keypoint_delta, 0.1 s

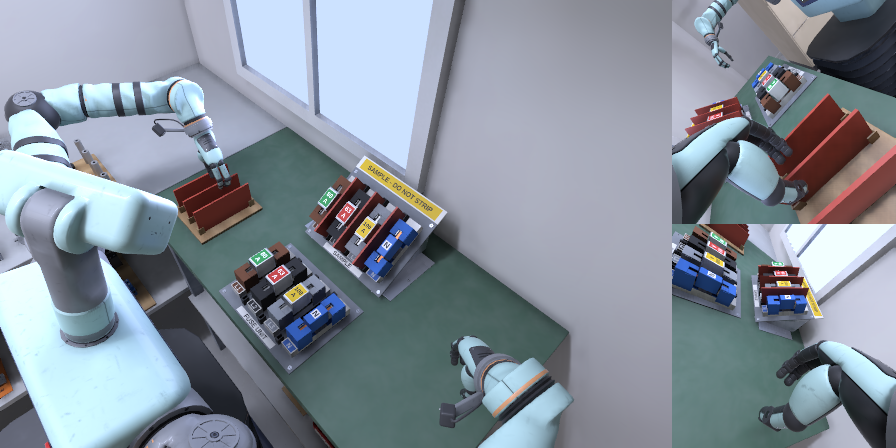R 192 652 255, 0 100 0, 0 0 100, 37, tips 12 14 104, 18 64 105, 3 65 105. L -290 708 758, 0 100 0, -66 0 75, 31, tips 13 -17 104, 18 -61 105, 3 -61 105. Base. Camera 803, 0 76 66, 100 0 0

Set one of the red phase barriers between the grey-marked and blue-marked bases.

R500500500500500504500500495t500500500i500500500m500500500 L500511500505500494495500506t500496500i500505500m500505500 B500500500
